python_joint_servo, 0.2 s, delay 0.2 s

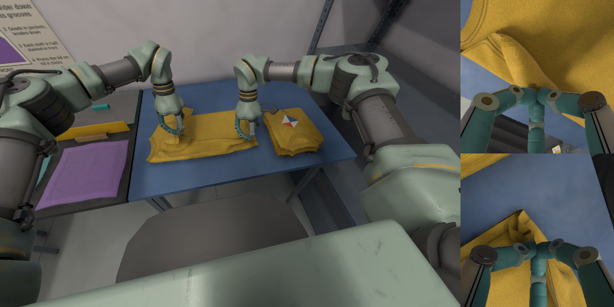R joints 90 27 -103 78 -108 108 73, 507 -171 52, -31 0 -95, -48 86 16, 0, tips 0 -8 143, 5 3 142, -7 5 142. L joints 91 16 -96 68 -115 111 -13, 554 89 91, -20 0 -98, 87 -46 -18, 0, tips 0 8 142, 6 -5 142, -4 -4 141. Torso joints 326. Base. Head -12 54. Camera 99 -15 551, 57 -12 -82, -20 -98 0
right.servo_j([1.565, 0.476, -1.803, 1.353, -1.887, 1.880, 1.280])
right.gripper.move(0.000)
right.move_thumb(0.000, -0.008, 0.143)
right.move_index(0.005, 0.003, 0.142)
right.move_middle(-0.007, 0.005, 0.142)
left.servo_j([1.582, 0.277, -1.683, 1.184, -2.002, 1.946, -0.218])
left.gripper.move(0.000)
left.move_thumb(0.000, 0.008, 0.142)
left.move_index(0.006, -0.005, 0.142)
left.move_middle(-0.004, -0.004, 0.141)
torso.move(0.326)
base.move(0.000, 0.000, 0.000)
head.move(-0.202, 0.950)

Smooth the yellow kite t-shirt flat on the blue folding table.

right.servo_j([1.549, 0.427, -1.826, 1.225, -1.865, 1.906, 1.184])
right.gripper.move(0.015)
right.move_thumb(0.000, 0.010, 0.132)
right.move_index(-0.016, -0.009, 0.124)
right.move_middle(0.016, -0.009, 0.124)
left.servo_j([1.541, 0.185, -1.720, 0.939, -1.986, 1.934, -0.367])
left.gripper.move(0.012)
left.move_thumb(0.000, -0.008, 0.132)
left.move_index(-0.015, 0.008, 0.124)
left.move_middle(0.015, 0.009, 0.125)
head.move(-0.204, 0.950)
